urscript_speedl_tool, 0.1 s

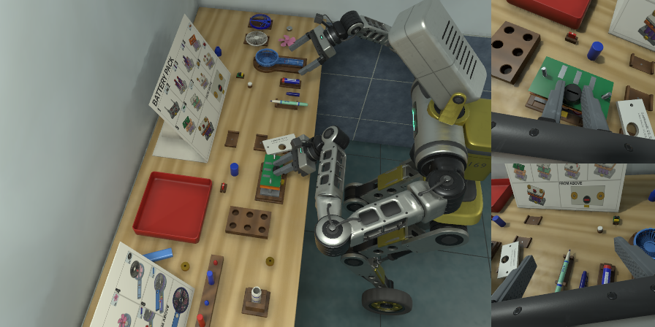R 164 1050 1147, -80 57 -17, -22 0 98, 110. L 85 1129 755, -74 68 0, 0 0 100, 24. Base. Camera 1224, -1 83 56, 100 1 0

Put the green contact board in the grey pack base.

speedl(in_tool([0.000, 0.000, 0.000, 0.00, 0.00, 0.00]), a=5) # right
rq_move(0) # right
speedl(in_tool([0.000, 0.000, 0.000, 0.00, 0.00, 0.00]), a=5) # left
rq_move(220) # left
set_base([0.000, 0.000, 0.00])
